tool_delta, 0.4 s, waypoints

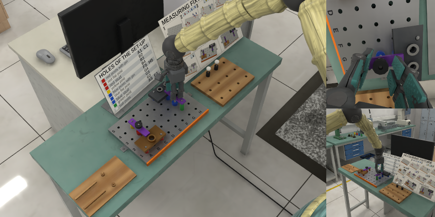R 15 1106 942, -1 100 0, -36 0 93, 40. Camera 1212, -2 79 61, 100 3 0

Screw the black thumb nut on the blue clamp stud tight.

R500500500500501399500
